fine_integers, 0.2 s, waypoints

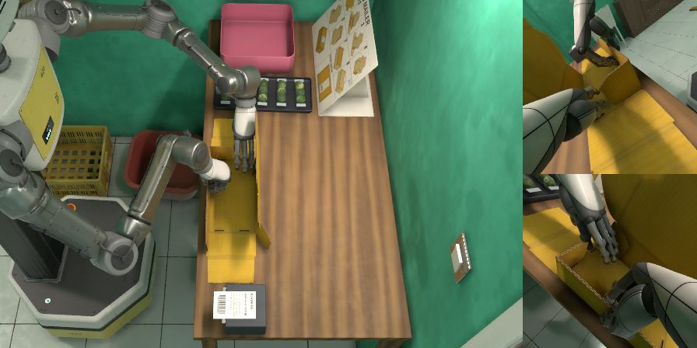R 530 15 839, -28 -1 -96, 94 20 -28, 0, tips 17 41 133, 25 57 134, 6 55 134, -11 52 131. L 613 187 807, 0 1 -100, -8 100 1, 39, tips 30 -105 101, 29 -155 104, 5 -166 110, -18 -156 106. Base. Camera 668 -899 2418, 1 52 -85, 100 4 4
52970,1532,83942,-18377,-22623,2805,0,1708,4109,13312,2539,5671,13422,641,5541,13404,-1095,5155,13054,61348,18734,80707,1294,-31380,-209,3928,3046,-10472,10102,2888,-15466,10449,516,-16575,11037,-1758,-15613,10618,0,0,0

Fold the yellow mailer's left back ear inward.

52760,1588,83288,-18321,-22684,2717,103,1606,6801,12114,2246,4433,12881,598,4902,13095,-1094,5075,13022,61419,18695,80631,1413,-31362,-247,3989,3043,-10478,10116,2984,-15468,10443,514,-16569,11046,-2163,-15716,10438,17,22,9
